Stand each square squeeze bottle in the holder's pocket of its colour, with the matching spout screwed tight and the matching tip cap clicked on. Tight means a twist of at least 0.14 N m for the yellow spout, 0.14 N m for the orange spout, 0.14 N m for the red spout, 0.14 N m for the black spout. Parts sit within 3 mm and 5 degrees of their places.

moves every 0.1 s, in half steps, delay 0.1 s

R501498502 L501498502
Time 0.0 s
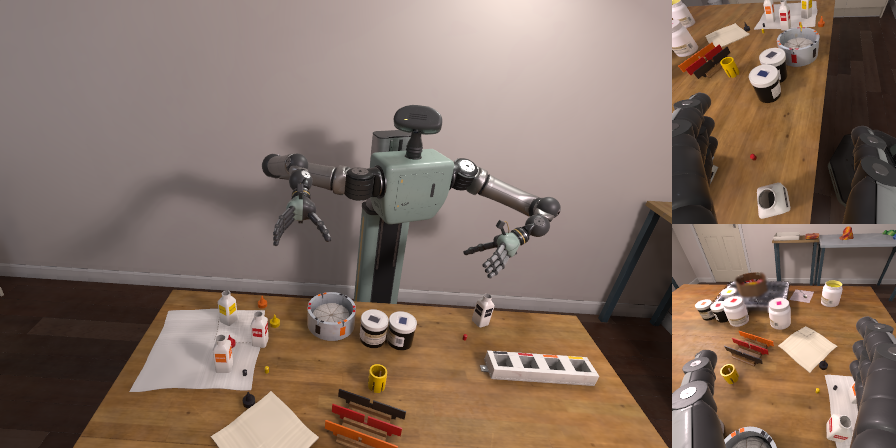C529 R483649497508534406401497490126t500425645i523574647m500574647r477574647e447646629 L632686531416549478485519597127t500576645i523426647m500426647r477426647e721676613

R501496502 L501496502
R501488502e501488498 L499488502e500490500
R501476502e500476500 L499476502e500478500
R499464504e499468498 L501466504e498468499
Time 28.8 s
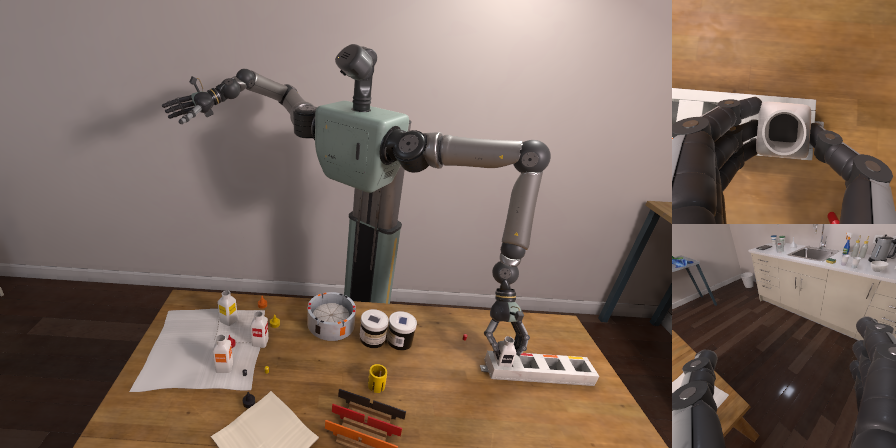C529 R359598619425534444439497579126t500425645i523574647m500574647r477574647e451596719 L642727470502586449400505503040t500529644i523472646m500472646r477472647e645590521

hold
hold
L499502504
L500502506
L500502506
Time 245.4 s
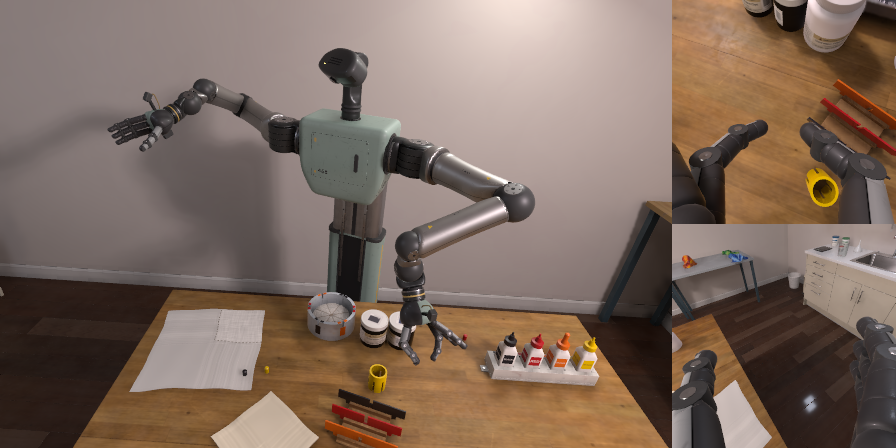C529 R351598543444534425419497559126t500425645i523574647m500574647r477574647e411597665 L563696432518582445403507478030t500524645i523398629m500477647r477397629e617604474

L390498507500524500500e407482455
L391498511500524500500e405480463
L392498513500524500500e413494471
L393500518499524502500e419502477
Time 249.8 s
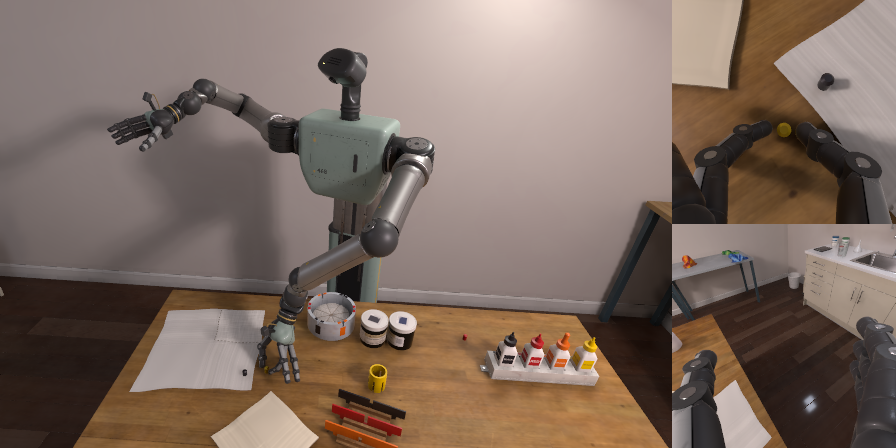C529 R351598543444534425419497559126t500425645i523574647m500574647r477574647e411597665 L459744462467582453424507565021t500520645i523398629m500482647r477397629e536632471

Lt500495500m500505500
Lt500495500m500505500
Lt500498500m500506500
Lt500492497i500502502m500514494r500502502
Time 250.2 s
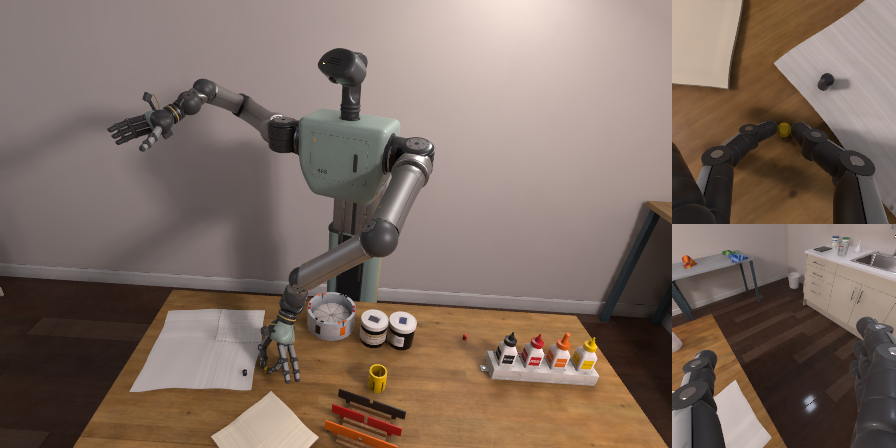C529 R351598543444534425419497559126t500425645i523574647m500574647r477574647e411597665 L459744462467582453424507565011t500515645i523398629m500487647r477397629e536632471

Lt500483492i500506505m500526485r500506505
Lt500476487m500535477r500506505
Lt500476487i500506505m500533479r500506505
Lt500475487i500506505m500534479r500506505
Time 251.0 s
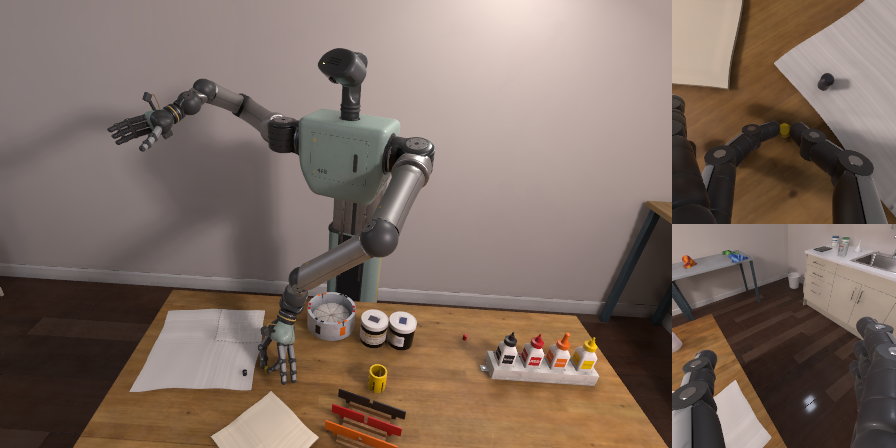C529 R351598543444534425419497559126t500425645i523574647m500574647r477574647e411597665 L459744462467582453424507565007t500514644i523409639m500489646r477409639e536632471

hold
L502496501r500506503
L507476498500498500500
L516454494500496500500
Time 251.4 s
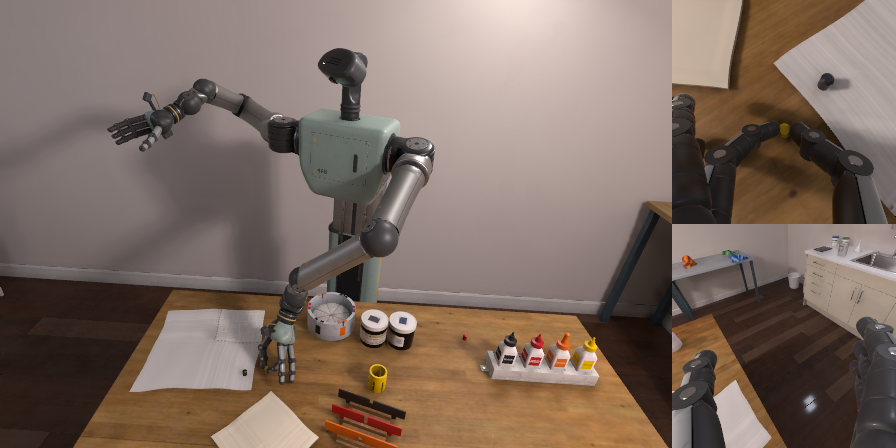C529 R351598543444534425419497559126t500425645i523574647m500574647r477574647e411597665 L459744462467582453424507565007t500513644i523415642m500489646r477416643e536632471

L540440482500488500500r500504502
L566436471500480500500
L579436464500476500500
L579438464500476500500
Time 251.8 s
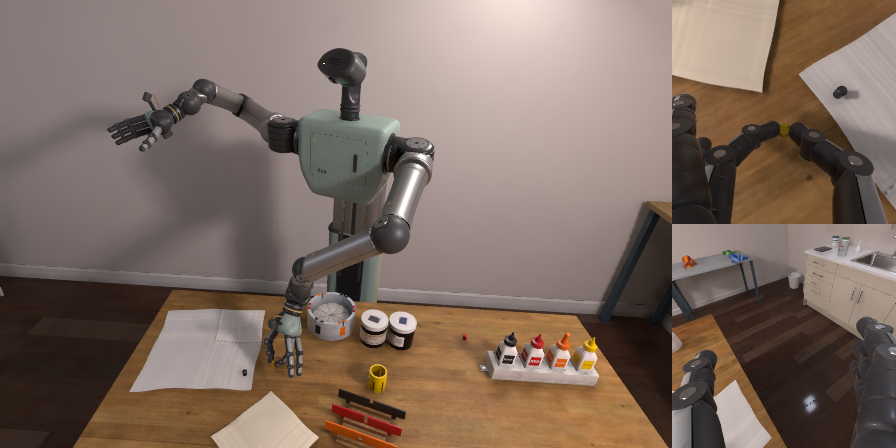C529 R351598543444534425419497559126t500425645i523574647m500574647r477574647e411597665 L468732458471582450419507558007t500513644i523415643m500489646r477421645e544625466

L579438462500476500500
L579440464500476500500
L579442464498476499500
L583442465499478498500
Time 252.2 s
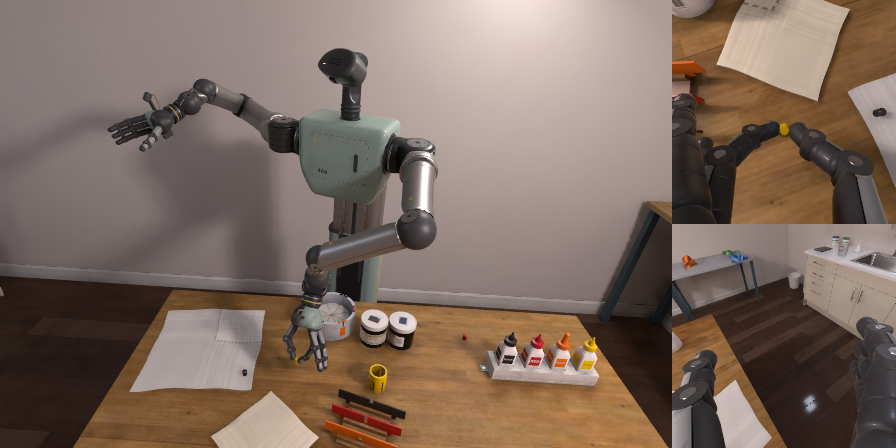C529 R351598543444534425419497559126t500425645i523574647m500574647r477574647e411597665 L485718450480582446410506542007t500513644i523415643m500489646r477422645e558618461

L585444464501478498500
L589448465500478500500
L591452465500476500500
L592456468500474500500
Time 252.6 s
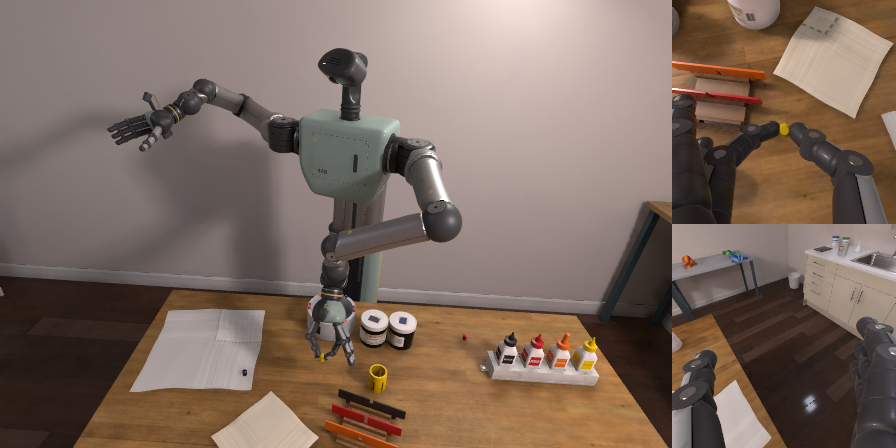C529 R351598543444534425419497559126t500425645i523574647m500574647r477574647e411597665 L503706442490582443404506527007t500513644i523415643m500489646r477422645e572611460

L596464469500474500500e555456505
Re499498498 L597472473501472498500e546454505
L599480474501470498500e550472508
L602488477500472500500e563486513
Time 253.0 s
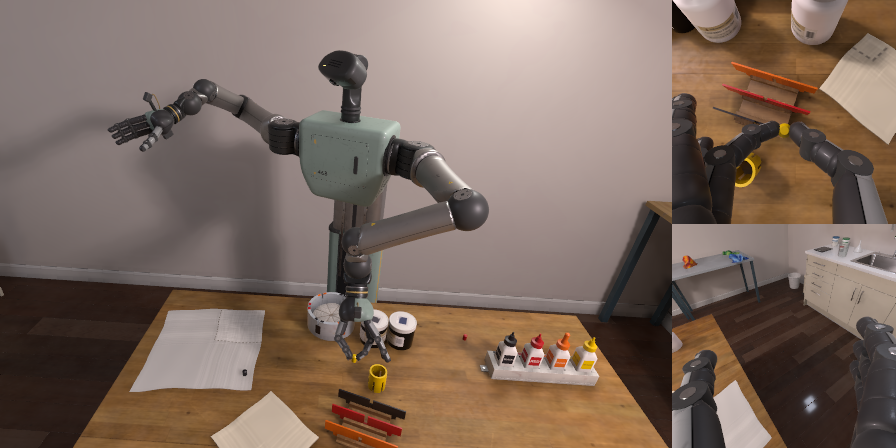C529 R351598543444534425419497559126t500425645i523574647m500574647r477574647e411597665 L524698435501582442400506507007t500513644i523415643m500489646r477422645e585603461

L609498483498474499500e568496517
L608498485498474499500
L607498489501476498500
L606500492501476498500
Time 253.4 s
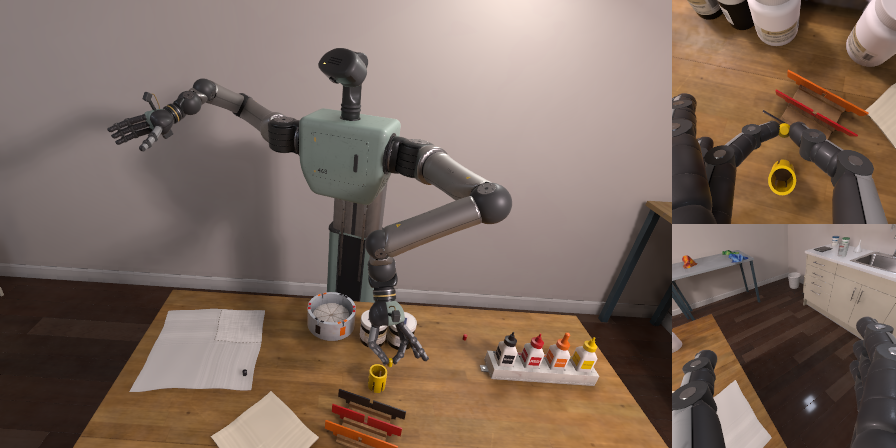C529 R351598543444534425419497559126t500425645i523574647m500574647r477574647e412597665 L547697430513581443401506486007t500513644i523415643m500489646r477422645e601600465

L605498494500476500500
L605498496500476500500
L608498499500476500500
L605500503498476499500
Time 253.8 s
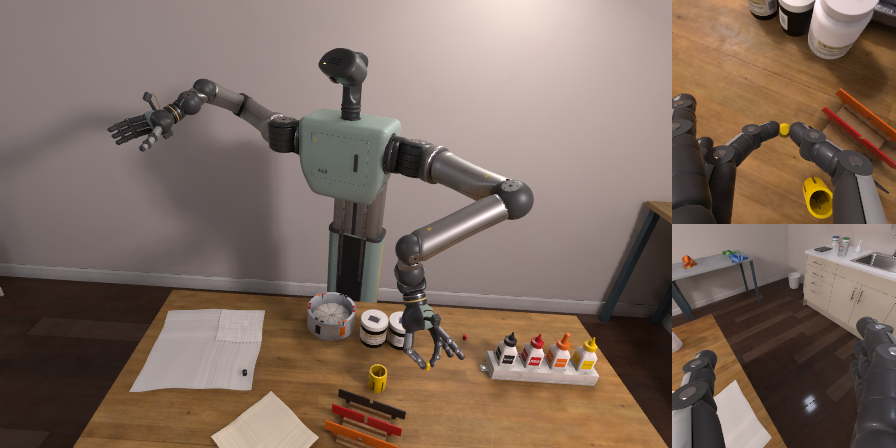C529 R351598543444534425419497559126t500425645i523574647m500574647r477574647e412597665 L571697428523582447405507469007t500513644i523415643m500489646r477422645e617601474

L606500507498476499500
L606498509501476498500
L604498513501476498500
L606498515500474500500
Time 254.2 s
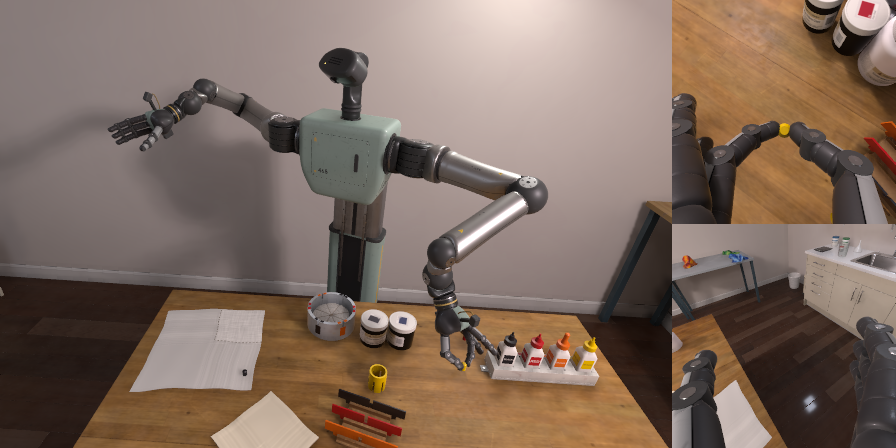C529 R351598543444534425419497559126t500425645i523574647m500574647r477574647e411597665 L594697429532582452413507452007t500513644i523415643m500489646r477422645e631603485

L605498517500476500500
L604500521500476500500
L603500525498476499500
L603498527499476498500
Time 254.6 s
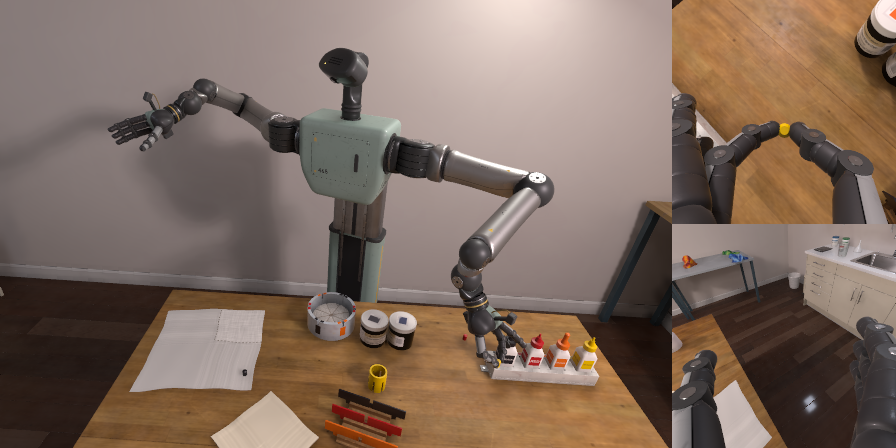C529 R351598543444534425419497559126t500425645i523574647m500574647r477574647e411597665 L617697432541582459423507436007t500513644i523415643m500489646r477422645e642605499

L602498529501476498500
L601498533500476500500
L600498536498476499500e525516565
L601498539498476499500
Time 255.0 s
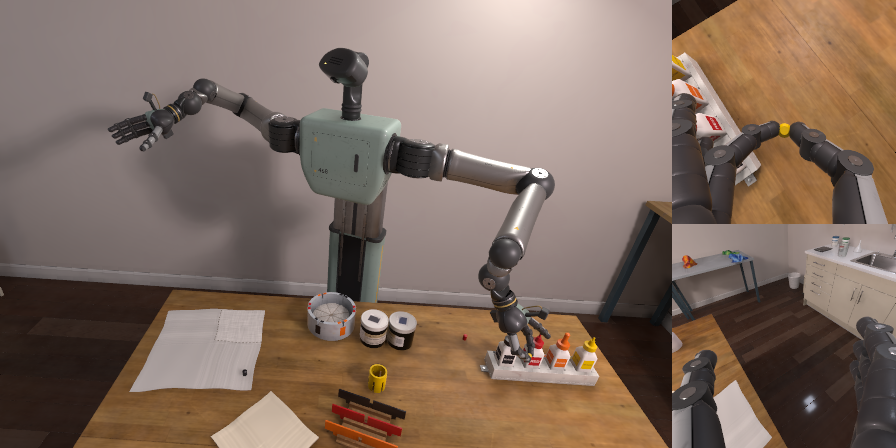C529 R351598542444534425419497559126t500425645i523574647m500574647r477574647e411597665 L640697438548582467436507424007t500513644i523415643m500489646r477422645e649607512

L597498540500476500500
L596498544501478498500
L595498545501478498500e514510554
L593498547500478500500e512512553
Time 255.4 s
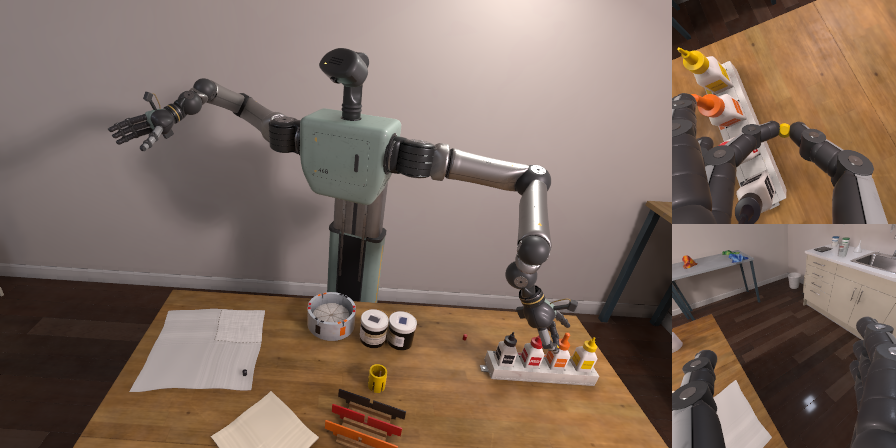C529 R352598543444534425419497559126t500425645i523574647m500574647r477574647e411597665 L662697447553582476451507413007t500513644i523415643m500489646r477422645e653609525

L592498549498478499500e507508548
L593498553500476500500e506504539
L587498553500476500500e503502532
L578500549501476498500e504504524
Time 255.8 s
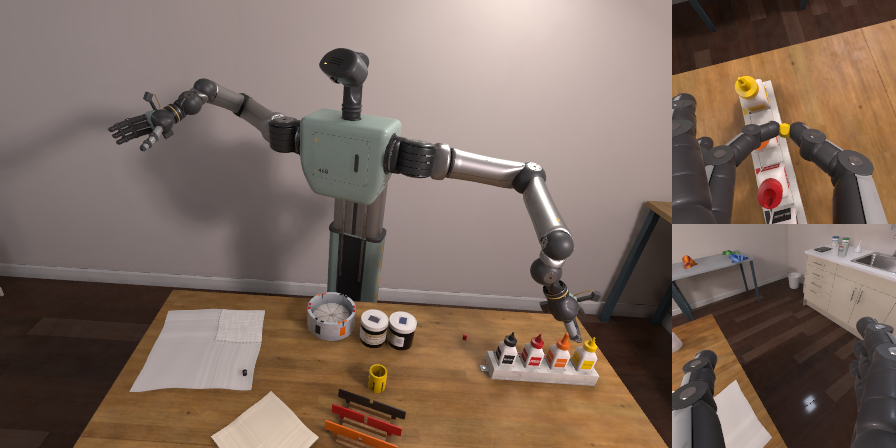C529 R352598543444534425419497559126t500425645i523574647m500574647r477574647e411597665 L683697458556582486467507406007t500513644i523415643m500489646r477422645e655611536

L558508537499480498500
L533514522498486499500
L515510513500490500500
hold
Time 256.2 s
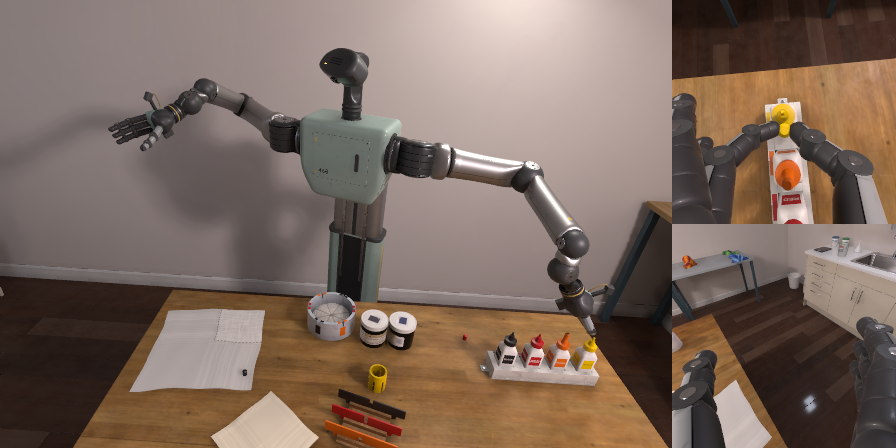C529 R352598543444534425419497559126t500425645i523574647m500574647r477574647e411597665 L697699466557582494481506402007t500513644i523415643m500489646r477422645e655612539

hold
L498498501
hold
hold
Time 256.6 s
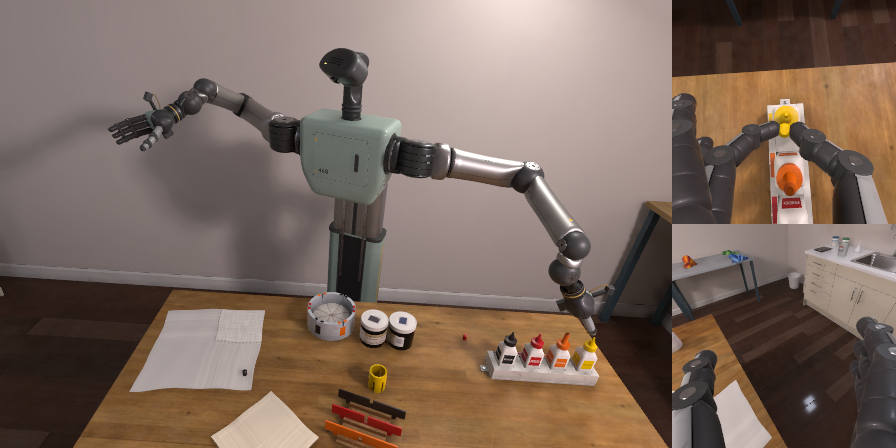C529 R352598543444534425419497559126t500425645i523574647m500574647r477574647e411597665 L697699466558582495483506402007t500513644i523415643m500489646r477422645e655612538

hold
L498500501
hold
L498498501
hold
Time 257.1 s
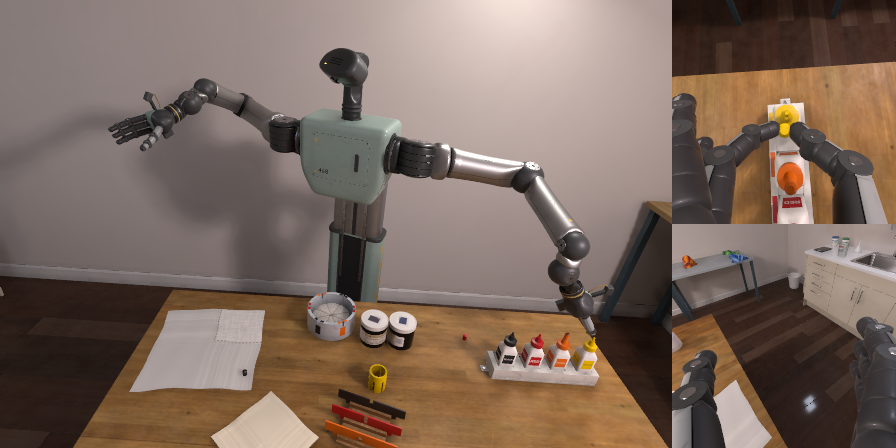C529 R352598543443534425419497559126t500425645i523574647m500574647r477574647e411597665 L697700466558582495483506402007t500513644i523415643m500489646r477422645e655612538

hold
L502500501
L506502500
L509504498
L509504498
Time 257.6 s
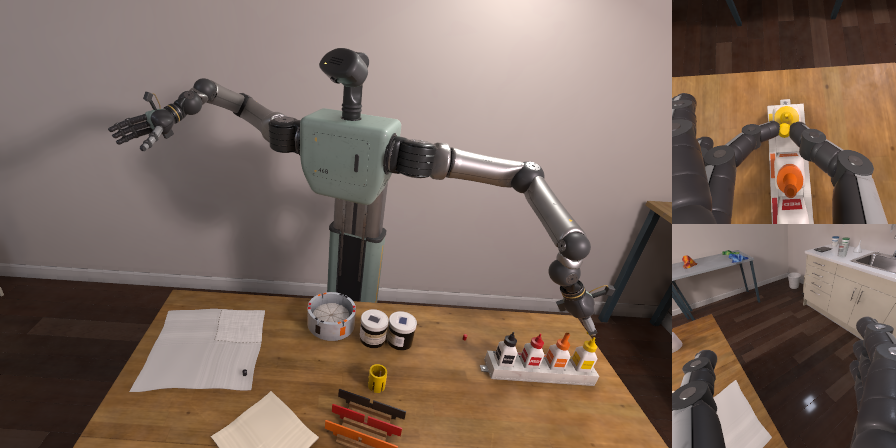C529 R352598543444534425419497559126t500425645i523574647m500574647r477574647e411597665 L698700466558582495483506402007t500513644i523415643m500489646r477422645e655612538

L508504500
L508504500
L508504500
L508504500
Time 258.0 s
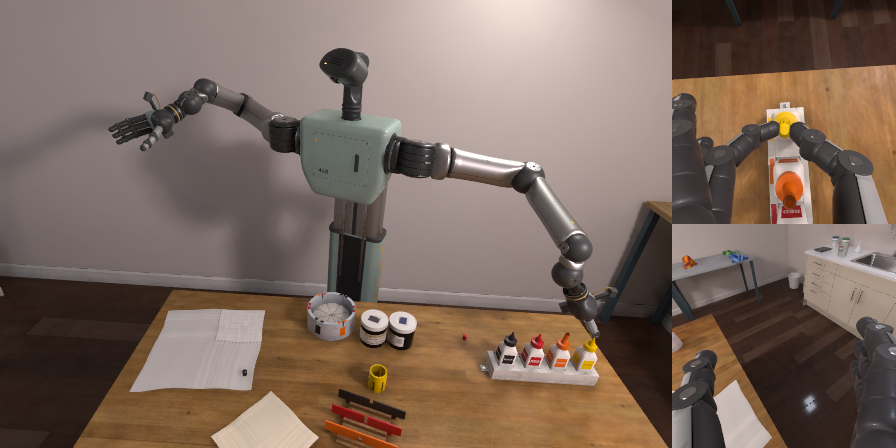C529 R352598543444534425419497559126t500425645i523574647m500574647r477574647e411597665 L700701466558582495483506402007t500513644i523415643m500489646r477422645e655612537

L508504500
L509504498
L506504500
L501504502
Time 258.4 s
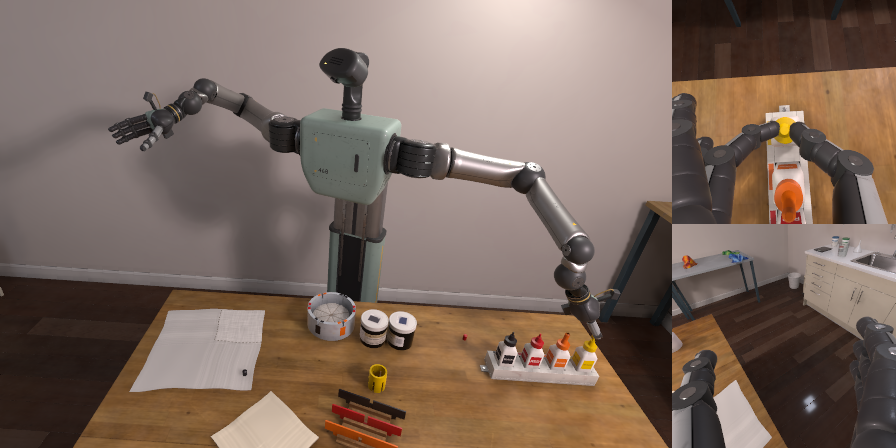C529 R352598543444534425419497559126t500425645i523574647m500574647r477574647e411597665 L702703465558582495483506402007t500513644i523415643m500489646r477422645e655611536

L499506502
L498510499
L498510499
L499508502e499504498
